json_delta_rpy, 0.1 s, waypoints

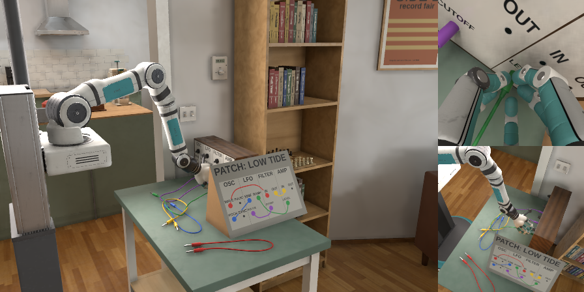R 724 140 81, 78 1 -63, -13 -98 -17, 22, tips 0 -14 147, 15 -5 147, 10 13 147, -15 22 147, -25 -8 147. Base. Camera -113 -1311 735, 48 83 -27, 86 -50 -1

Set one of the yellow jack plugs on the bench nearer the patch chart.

{"arm": {"position": {"x": -12.5, "y": 5.8, "z": 9.0}, "rotation": {"roll": -4.9, "pitch": 5.3, "yaw": 5.3}, "thumb": {"thumb_x": 0.0, "thumb_y": 0.1, "thumb_z": 0.0}, "index": {"index_x": -0.6, "index_y": -0.2, "index_z": 0.3}, "middle": {"middle_x": 0.0, "middle_y": 0.2, "middle_z": -0.4}, "ring": {"ring_x": 0.1, "ring_y": 0.5, "ring_z": 0.3}, "little": {"little_x": 0.4, "little_y": -0.7, "little_z": 0.2}}, "base": {"forward": 0.3, "left": 0.0, "turn_left": 0.0}}
